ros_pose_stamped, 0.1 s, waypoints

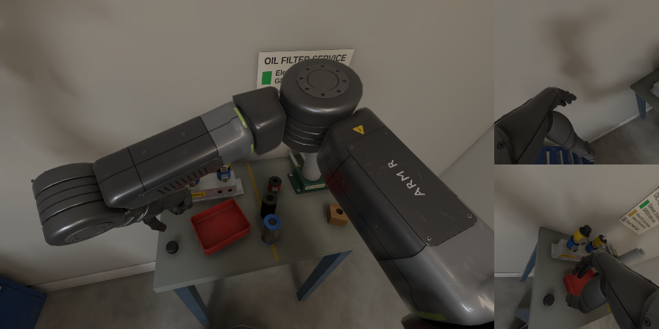R 396 88 919, 0 -1 -100, 85 -53 0, 39, tips 15 20 124, 24 74 125, 6 74 126, -10 40 66, -22 39 60. L 467 369 1187, 0 0 -100, -100 0 0, 96, tips 15 12 123, 21 -106 124, 4 -106 125, -13 -107 122, -28 -104 102. Base. Head -12 38. Camera 134 -15 1307, 69 -17 -70, -21 -98 3
right_pose: {position: {x: 0.3958, y: 0.0884, z: 0.9185}, orientation: {x: 0.875, y: 0.484, z: -0.003, w: 0.002}}
right_gripper: {position: 0.0387}
right_thumb: {thumb_x: 0.0146, thumb_y: 0.0201, thumb_z: 0.1244}
right_index: {index_x: 0.0236, index_y: 0.0738, index_z: 0.1253}
right_middle: {middle_x: 0.0062, middle_y: 0.0740, middle_z: 0.1257}
right_ring: {ring_x: -0.0098, ring_y: 0.0402, ring_z: 0.0661}
right_little: {little_x: -0.0217, little_y: 0.0389, little_z: 0.0600}
left_pose: {position: {x: 0.4674, y: 0.3693, z: 1.1872}, orientation: {x: 0.707, y: -0.707, z: -0.001, w: 0.001}}
left_gripper: {position: 0.0960}
left_thumb: {thumb_x: 0.0151, thumb_y: 0.0120, thumb_z: 0.1231}
left_index: {index_x: 0.0211, index_y: -0.1057, index_z: 0.1242}
left_middle: {middle_x: 0.0040, middle_y: -0.1062, middle_z: 0.1253}
left_ring: {ring_x: -0.0125, ring_y: -0.1069, ring_z: 0.1215}
left_little: {little_x: -0.0281, little_y: -0.1044, little_z: 0.1022}
base: {forward: 0.0000, left: 0.0000, turn_left: 0.000}
head: {pan: -0.217, tilt: 0.664}

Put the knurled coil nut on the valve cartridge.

right_pose: {position: {x: 0.3795, y: 0.1073, z: 0.8785}, orientation: {x: 0.842, y: 0.540, z: -0.002, w: 0.001}}
right_gripper: {position: 0.0391}
right_thumb: {thumb_x: 0.0147, thumb_y: 0.0198, thumb_z: 0.1244}
right_index: {index_x: 0.0236, index_y: 0.0739, index_z: 0.1258}
right_middle: {middle_x: 0.0062, middle_y: 0.0741, middle_z: 0.1257}
right_ring: {ring_x: -0.0098, ring_y: 0.0400, ring_z: 0.0665}
right_little: {little_x: -0.0215, little_y: 0.0389, little_z: 0.0601}
left_pose: {position: {x: 0.4679, y: 0.3692, z: 1.1875}, orientation: {x: 0.707, y: -0.707, z: -0.001, w: 0.000}}
base: {forward: 0.0000, left: -0.0001, turn_left: 0.000}
head: {pan: -0.218, tilt: 0.659}
